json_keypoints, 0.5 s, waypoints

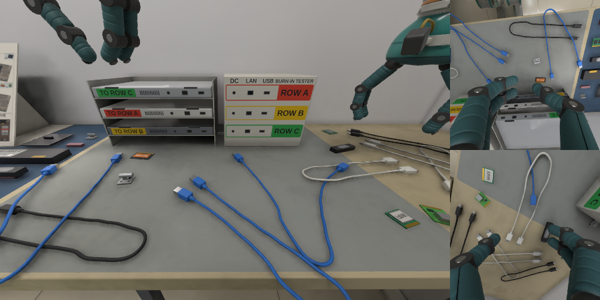R 472 -315 120, 5 -6 -100, 84 54 1, 79, tips 0 -50 146, 12 46 147, -12 46 147. L 413 152 222, 10 -2 -99, 15 99 0, 23, tips 0 21 145, 12 -19 147, -12 -20 147. Base. Head 0 29. Camera 195 0 200, 88 0 -48, 0 -100 0
{"right": {"points": [467.0, -307.6, 239.8, 430.8, -340.9, 119.7, 514.0, -288.1, 120.5], "thumb": [0.0, -50.0, 145.8], "index": [11.5, 45.5, 146.7], "middle": [-11.5, 45.7, 146.7]}, "left": {"points": [401.3, 154.2, 341.6, 416.5, 173.1, 222.1, 410.2, 130.8, 222.3], "thumb": [0.0, 20.5, 145.4], "index": [11.5, -19.2, 146.9], "middle": [-11.5, -19.6, 146.8]}, "base": [0.0, 0.0, 0.000], "head": [-0.001, 0.498]}

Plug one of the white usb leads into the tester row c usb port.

{"right": {"points": [493.9, -374.0, 177.0, 453.7, -392.1, 56.9, 540.3, -372.4, 57.8], "thumb": [0.0, -44.6, 145.8], "index": [11.5, 42.2, 146.7], "middle": [-11.5, 42.4, 146.7]}, "left": {"points": [401.4, 154.0, 341.4, 416.6, 173.1, 221.9, 410.3, 130.6, 222.1], "thumb": [0.0, 20.9, 145.5], "index": [11.5, -20.0, 147.0], "middle": [-11.5, -19.5, 146.8]}, "base": [0.0, 0.1, 0.000]}
